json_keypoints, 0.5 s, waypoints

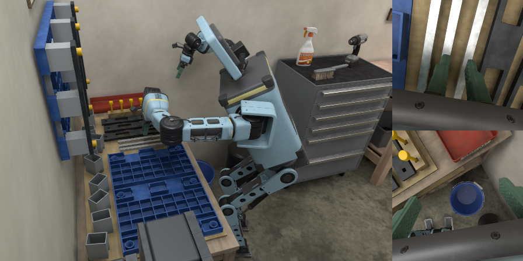R 457 -351 230, 37 3 -93, 8 -100 0, 110. L 572 79 79, 19 8 -98, 40 -92 0, 23. Base. Camera 251 1359 974, 4 -83 -56, -100 -8 5
{"right": {"points": [412.4, -354.6, 341.1, 451.8, -286.1, 229.9, 462.8, -415.6, 229.9]}, "left": {"points": [549.9, 69.7, 197.0, 580.6, 59.8, 79.4, 563.6, 99.1, 79.5]}, "base": [0.0, 0.0, 0.000]}

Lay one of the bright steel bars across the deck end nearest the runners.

{"right": {"points": [412.3, -354.2, 341.4, 451.6, -285.6, 230.2, 462.7, -415.1, 230.2]}, "left": {"points": [558.2, 50.5, 182.9, 584.9, 38.9, 64.6, 568.3, 78.3, 64.7]}}
